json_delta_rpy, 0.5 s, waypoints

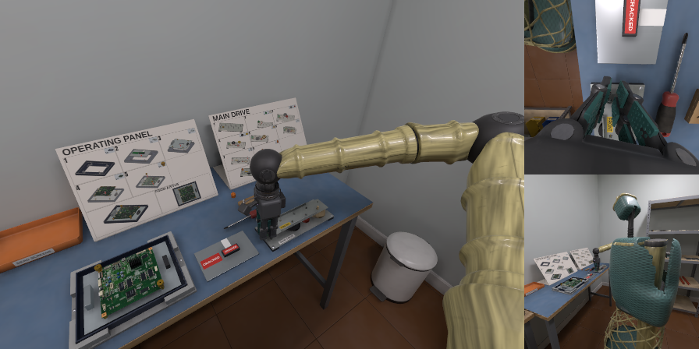R 581 -204 54, -1 0 -100, 100 -5 -1, 13. Base. Head -20 35. Camera 133 -30 605, 77 -27 -58, -33 -94 0

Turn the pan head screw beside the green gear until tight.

{"arm": {"position": {"x": -12.7, "y": -7.2, "z": 0.3}, "rotation": {"roll": 0.4, "pitch": -0.3, "yaw": 58.6}}}
